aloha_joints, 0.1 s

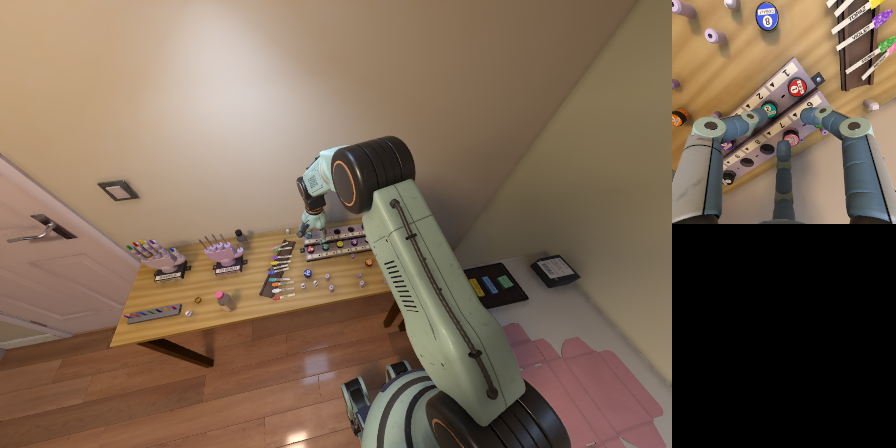R joints -10 48 80 -2 43 -3, 563 101 802, 1 0 -100, 97 24 1, 42, tips 0 -29 146, 25 14 146, -25 14 147. Torso joints 262. Base. Camera 46 187 1506, 61 -19 -77, -30 -95 0
[-0.169, 0.844, 1.396, -0.037, 0.743, -0.052, 0.29, 0.000, -0.029, 0.146, 0.025, 0.014, 0.146, -0.025, 0.014, 0.147, 0.262, 0.000, 0.000, 0.000]

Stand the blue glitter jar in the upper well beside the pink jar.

[-0.219, 0.793, 1.519, -0.053, 0.681, -0.243, 0.30, 0.000, -0.029, 0.146, 0.025, 0.015, 0.146, -0.025, 0.014, 0.147, 0.262, 0.000, 0.000, 0.000]
